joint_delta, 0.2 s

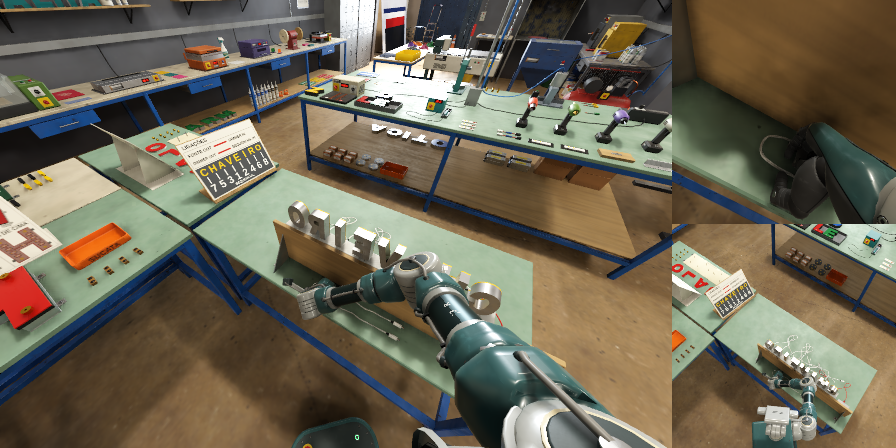R joints 55 16 -111 73 21 -69 141, 533 -37 -5, 13 15 -98, 72 -69 -1, 11, tips 17 29 106, 17 65 107, 6 44 74, -10 40 66, -21 39 60. Torso joints 893. Base. Head -11 46. Camera 132 -19 796, 68 -14 -72, -20 -98 0

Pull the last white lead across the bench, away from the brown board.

R499499500497501502499494t500505501i500496501m500500500r500500499l500500500 B500500500 E500500
